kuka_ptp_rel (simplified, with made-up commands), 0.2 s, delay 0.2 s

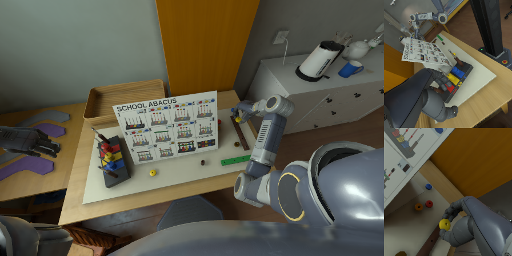R joints 20 16 12 102 22 -89 -40, 466 -328 118, 1 0 -100, 97 23 1, 22, tips 15 27 124, 24 64 125, 7 65 125, -10 42 56, -22 41 51. L joints 75 77 -77 57 107 -108 -110, 399 472 206, 0 -1 -100, 11 99 -1, 46, tips 15 -16 124, 24 -77 125, 6 -77 125, -10 -40 66, -22 -39 60. Torso joints 622. Base. Head -11 57. Camera 101 -12 689, 53 -11 -84, -20 -98 0

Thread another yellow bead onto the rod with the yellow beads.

R: PTP_REL {A1 -2.78, A2 -3.21, A3 -1.94, A4 9.23, A5 -1.56, A6 -4.18, A7 6.05}
R: GRIP(7.1)
L: GRIP(45.1)
